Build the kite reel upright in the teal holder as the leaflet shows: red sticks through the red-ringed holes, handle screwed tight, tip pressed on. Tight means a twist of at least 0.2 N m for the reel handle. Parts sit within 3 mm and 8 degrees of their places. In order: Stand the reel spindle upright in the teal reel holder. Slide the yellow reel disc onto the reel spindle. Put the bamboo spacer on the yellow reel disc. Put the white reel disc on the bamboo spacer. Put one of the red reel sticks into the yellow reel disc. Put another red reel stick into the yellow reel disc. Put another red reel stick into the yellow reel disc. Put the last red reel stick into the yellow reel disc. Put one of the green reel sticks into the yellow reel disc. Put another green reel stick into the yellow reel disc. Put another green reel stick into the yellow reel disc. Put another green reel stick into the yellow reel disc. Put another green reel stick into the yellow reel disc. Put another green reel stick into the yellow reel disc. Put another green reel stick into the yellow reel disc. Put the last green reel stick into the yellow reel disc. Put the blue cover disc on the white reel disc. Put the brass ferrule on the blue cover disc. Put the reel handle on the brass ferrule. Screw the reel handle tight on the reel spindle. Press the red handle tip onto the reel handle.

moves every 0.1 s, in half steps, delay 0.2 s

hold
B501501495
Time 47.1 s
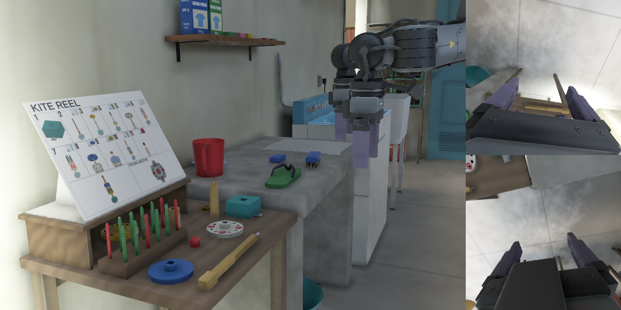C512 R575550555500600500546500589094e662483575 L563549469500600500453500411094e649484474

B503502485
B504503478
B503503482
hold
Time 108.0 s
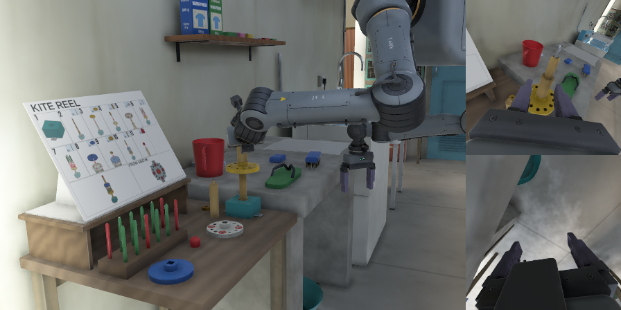C512 R605611627500600500595500531094e682545580 L501553559489534593599492515043e577518464

L482516489491474473503
L480516488492474475500
L480516488492474475500
L482516489490474475500
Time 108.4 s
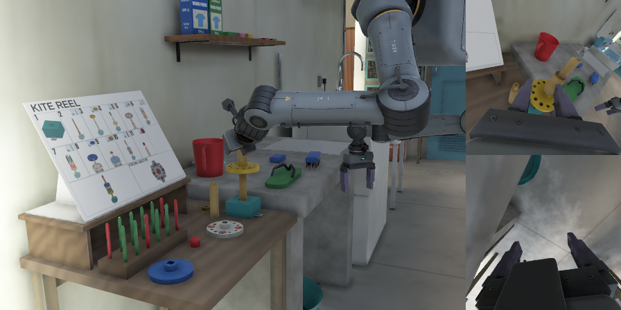C512 R605611627500600500595500531094e682545580 L497556556478543587590475535043e580520466

L482516489490476475500
L482516489490476475500
L483516487492474475500
L483516487492474475500
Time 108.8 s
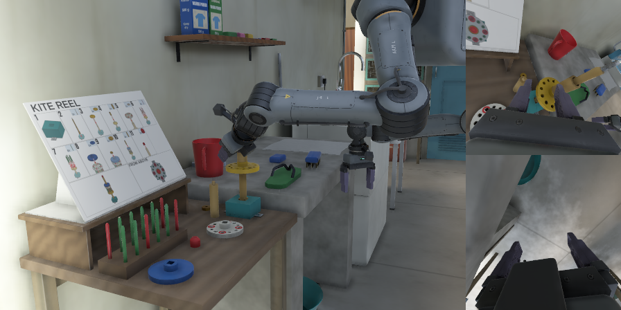C512 R605611627500600500595500531094e682545580 L492560554472554579575461553046e579521467

L485516488490474475500
L485516488490474475500
L485516488490476475503
L485516488490476475500e469500508
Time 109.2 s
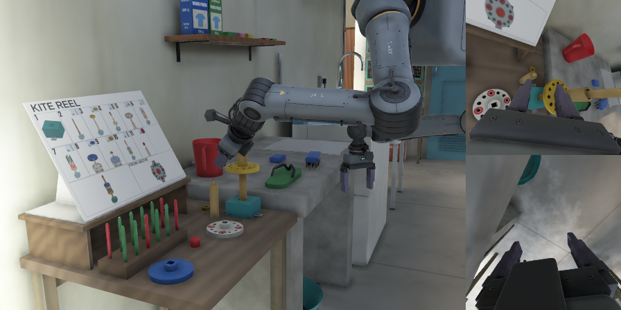C512 R605611627500600500595500531094e682545580 L489563551468565569554453569046e576521467

L485516488492474475500
L487516488492474477500
L489516487492472477500
L489516487491472479500
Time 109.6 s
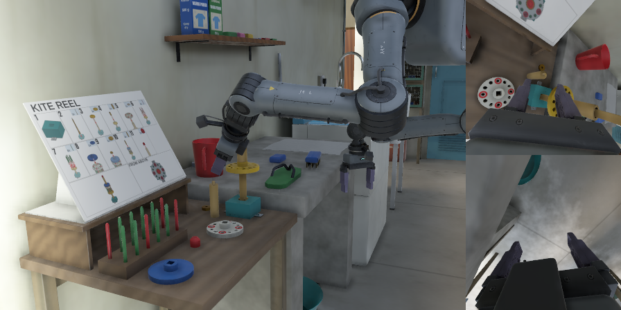C512 R605611627500600500595500531094e682544580 L486567548469575559530449580049e570521469

L491516487491472481500
L492516490490472483500
L495516488490470485500
L497516487490470485500
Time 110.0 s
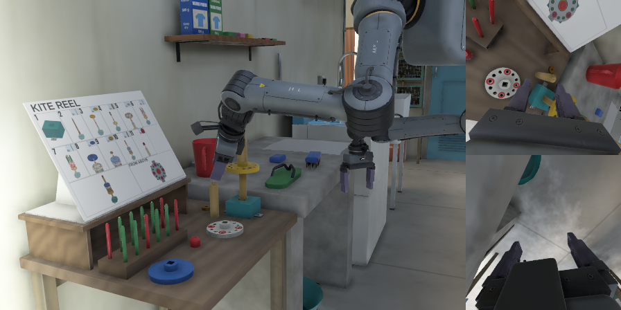C512 R605611627500600500595500531094e682544580 L483571545470583547504452588049e564520470

L497518487489468487500
L497518487489468489500
L501516488488468491500e472484497
L503516488488466493500e469480494
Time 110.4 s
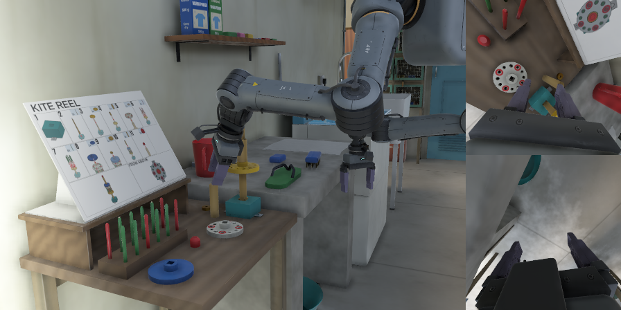C512 R605611627500600500595500531094e682544580 L483574543470589535481459589049e559520471

L504516486488466493500e468480497
L504518486489466493500e461474500
L504518486487466494500e454468502
L506516487487466494500e445462506
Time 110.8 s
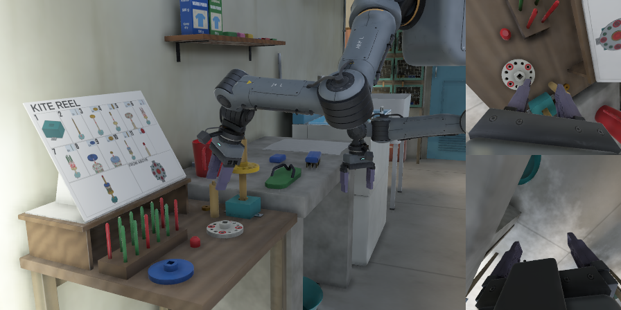C512 R605611627500600500595500531094e682545580 L483578540469594517454470583049e553517471

L506516487488466493500e436454508
L506516487488466493500e431450517
L506516487488466493500e429448524
L507516488489464495500e432448529
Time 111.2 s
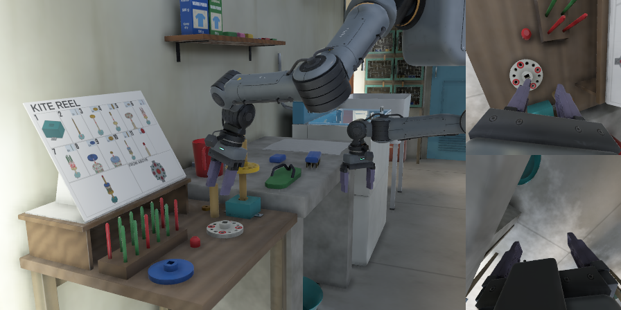C512 R605611627500600500595500531094e682545580 L484582537472596500432480571049e541508472

L507516488487464494500e432450538
L507516488488466493500e434450546
L507514489489466493500e438450552
L509516488488464493500e441448557
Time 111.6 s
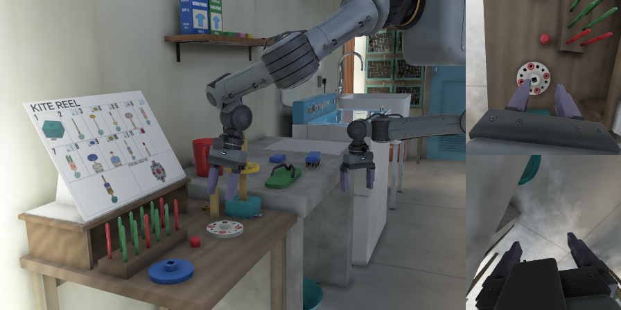C512 R605611627500600500595500531094e682545580 L486586534478596484415489552049e526497479

L509518490488466493500e448456563
L508518492489466493500e457464561
L508528494491474495500e466474557
L504546493494486498500e482500543
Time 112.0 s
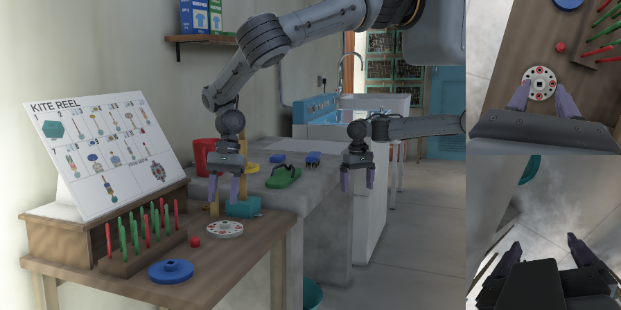C512 R605611627500600500595500531094e682544580 L488590532489595471404498529049e513487491

L501544496e496516522
L502524499
hold
hold
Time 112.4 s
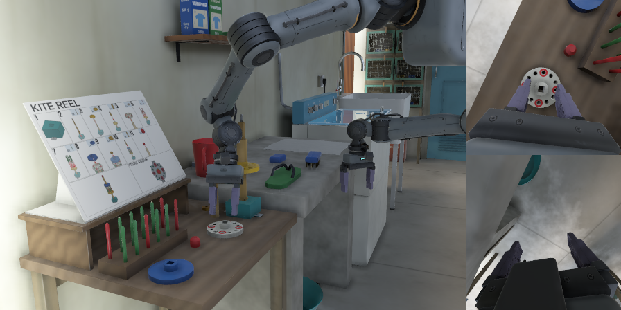C512 R605611627500600500595500531094e682545580 L488598531493594466402500519049e509485500

L502504501
L502512501
L502522499
L501526498
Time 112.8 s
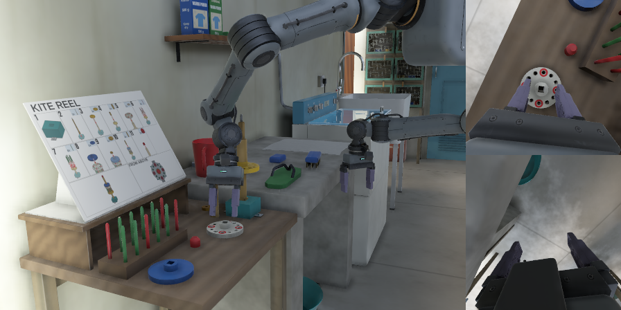C512 R605611627500600500595500531094e682545580 L488598531493594467402500519049e509486500

L500526500
L499522502
L500514500
hold
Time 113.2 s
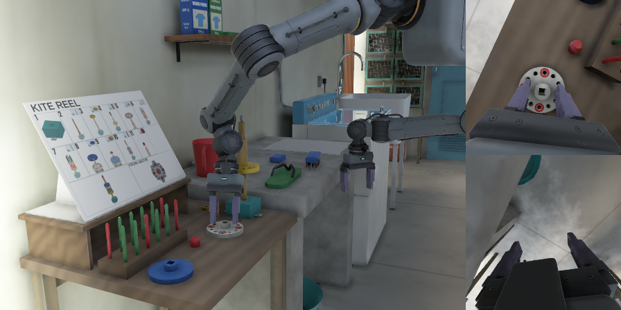C512 R605611627500600500595500531094e682545580 L488604530493594467402500519049e511492500

hold
L501500498500500500460
L500500500500500500460
L500500500500500500460
L500500500500500500460
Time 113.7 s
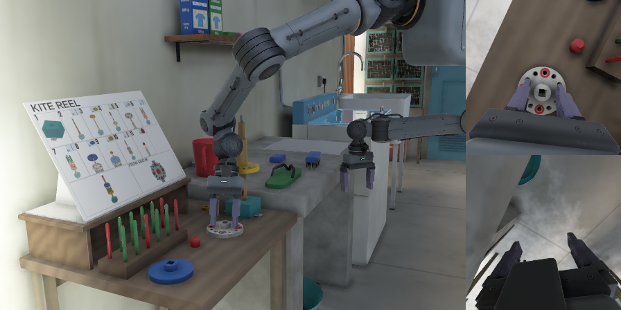C512 R605611627500600500595500531094e682545580 L488605530493594467402500519049e512493500

L500500500500500500468
hold
L500494500
L500472500
L497444503500496500500
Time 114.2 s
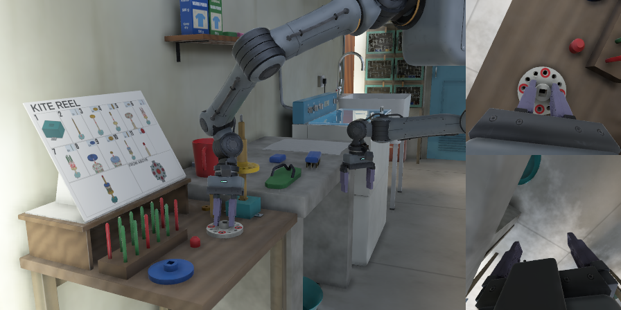C512 R605611627500600500595500531094e682545580 L488605530493594467402500519030e512493500

L490424516500488500500e470420521
L486412529501478498500e467414537
L483406539501472498500e474420536
L483404539498468499500e482426537
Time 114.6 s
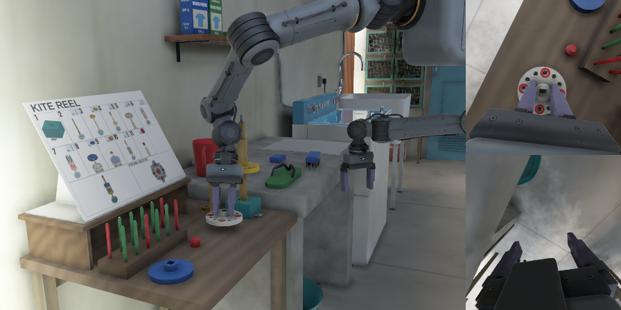C512 R605611626500600500595500531094e682545580 L488594532494594467401499515030e507482502

L483406539498468499500e484416545
L480404542500468500500e490406553
L480406542501468498500e497404549
L481406540501468498500e504406553
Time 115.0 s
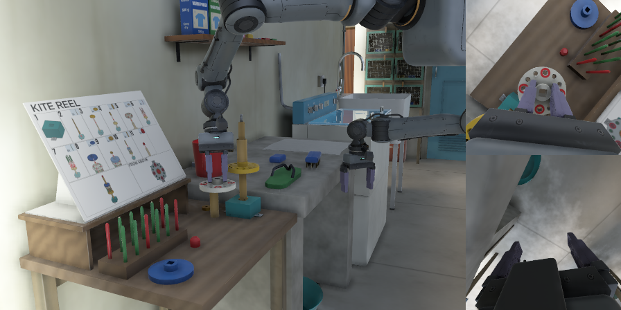C512 R605611627500600500595500531094e682544580 L484574540502594466400500493030e503464511

L481406540500470500500e512406555
L482408543500470500500e518412557
L482406543500468500500e521424551
L482406543500468500500e524432548
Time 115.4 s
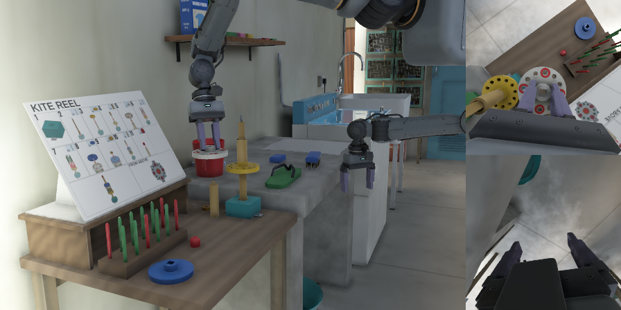C512 R605611627500600500595500531094e682545580 L480555548510594467404500472030e503443522

L480408542500468500500e528438551
L482410543501470498500e526448548
L492418539501470498500e523460537
L506432533500470500500e522464525
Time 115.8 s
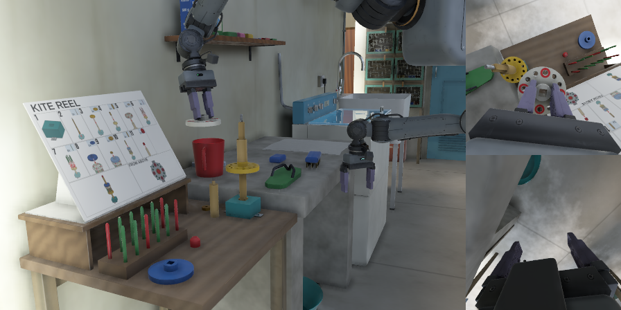C512 R605611627500600500595500531094e682545580 L476532559518594471415500447030e509427533

L534460521500470500500e515474492
L559486512500470500500e506482462
L582510501500470500500e500494438
L594524496500470500500e494510422
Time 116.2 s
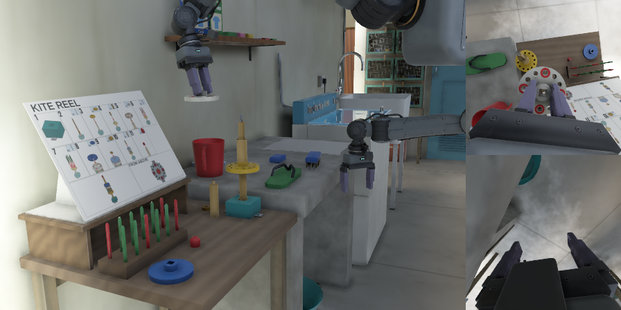C512 R605611627500600500595500531094e682545580 L477518567524594476430500429030e514419537

L596530497501472498500
L585530498501476498500
L552530499501484498500
L519526499
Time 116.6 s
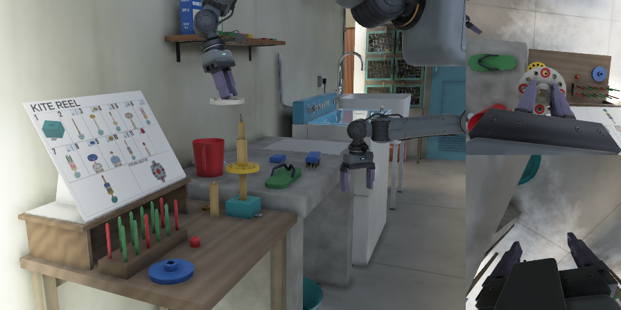C512 R605611627500600500595500531094e682545580 L497522566529594482447500415030e513421521

L502514501
hold
L500500500
hold
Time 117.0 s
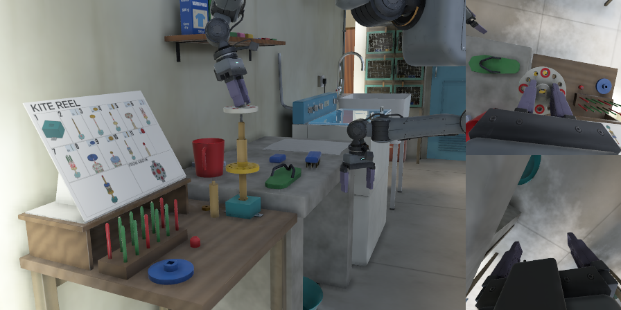C512 R605611627500600500595500531094e682545580 L504527566531594484454501411030e511426516

hold
L500504500
L501510498
L501520498499502502500
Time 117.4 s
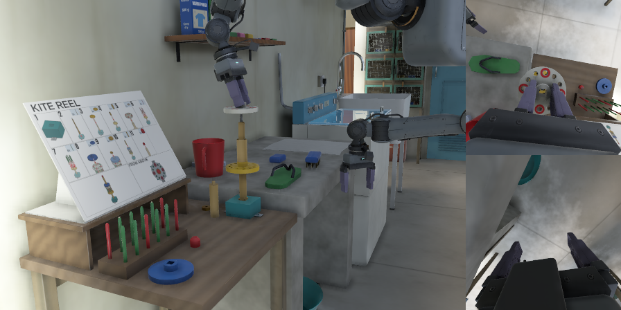C512 R605611627500600500595500531094e682545580 L504527566531594484453501412030e510426516

L501528498
L500528500502500501500
L500522500
L500516500
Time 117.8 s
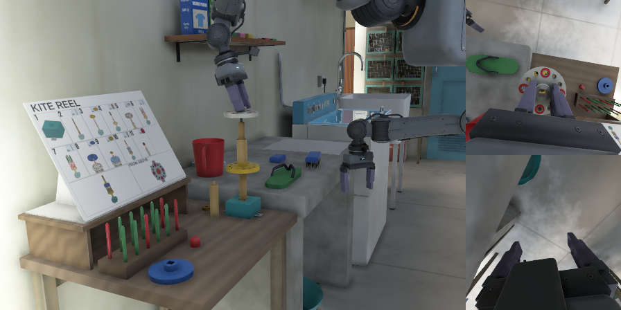C512 R605611627500600500595500531094e682545580 L504531566530594484453500412030e509428517

L500512500
L499508502
L500506500
L500502500
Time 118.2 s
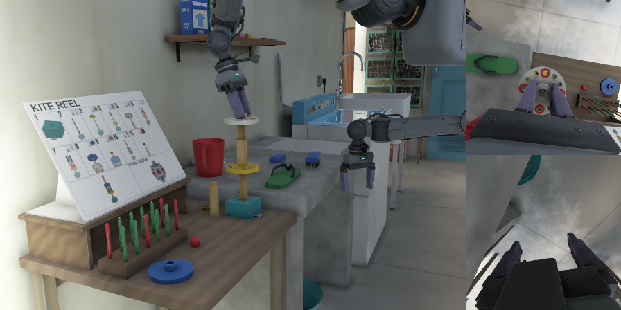C512 R605611627500600500595500531094e682545580 L504535566530594485453501412030e508431517

hold
hold
hold
L498508499
L500520500
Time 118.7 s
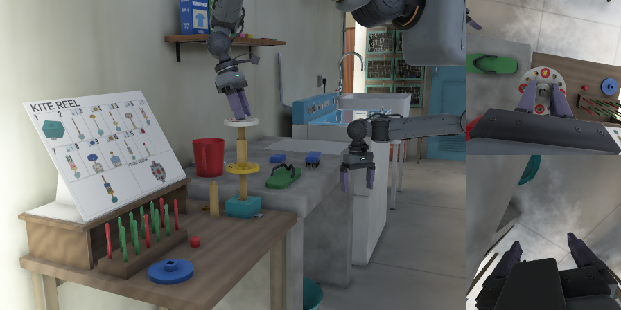C512 R605611627500600500595500531094e682545580 L504536566530594485453501412030e508431517

L500534500
L500544500e490520514
L500540500
L500526500
